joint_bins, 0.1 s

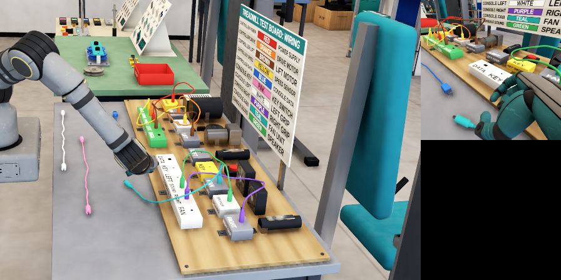R joints 62 55 32 99 33 50 -74, 437 -74 862, -27 61 -75, 92 39 -1, 11, tips 14 23 90, 14 56 92, 5 36 63. Torso joints 577. Base. Camera 236 -1442 1542, 26 89 -38, 96 -25 7

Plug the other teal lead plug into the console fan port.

129 129 128 128 128 128 128 33 128 128 128 128 128 128 128 128 128 128 128 128 128
